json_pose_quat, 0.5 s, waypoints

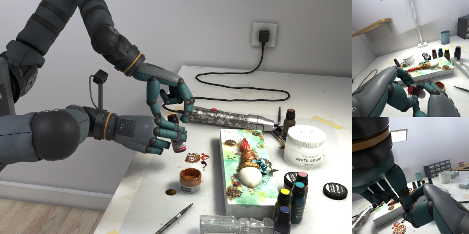R 471 125 89, 69 55 -47, 72 -60 35, 20, tips 16 26 125, 23 60 125, 7 62 126, -10 43 56, -22 41 51. L 460 136 121, 26 -21 -94, -91 -39 -16, 31, tips 15 -24 124, 24 -70 126, 6 -70 125, -10 -40 66, -21 -39 60. Camera 620 -708 548, -16 88 -44, 98 19 1
{"right": {"position": [0.471, 0.125, 0.089], "rotation": [0.067, -0.734, -0.441, -0.512], "gripper": 0.020, "thumb": [0.016, 0.026, 0.125], "index": [0.023, 0.060, 0.125], "middle": [0.007, 0.062, 0.126], "ring": [-0.010, 0.043, 0.056], "little": [-0.022, 0.041, 0.051]}, "left": {"position": [0.460, 0.136, 0.121], "rotation": [0.018, 0.817, -0.551, 0.168], "gripper": 0.031, "thumb": [0.015, -0.024, 0.124], "index": [0.024, -0.070, 0.126], "middle": [0.006, -0.070, 0.125], "ring": [-0.010, -0.040, 0.066], "little": [-0.021, -0.039, 0.060]}}

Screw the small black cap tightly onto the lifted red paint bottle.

{"right": {"gripper": 0.005, "thumb": [0.019, 0.061, 0.111], "index": [0.020, 0.043, 0.119], "middle": [0.005, 0.044, 0.117], "little": [-0.021, 0.041, 0.052]}, "left": {"rotation": [0.018, 0.817, -0.552, 0.168], "gripper": 0.018, "thumb": [0.015, -0.030, 0.124], "index": [0.024, -0.060, 0.125], "middle": [0.006, -0.063, 0.125], "little": [-0.021, -0.039, 0.059]}}
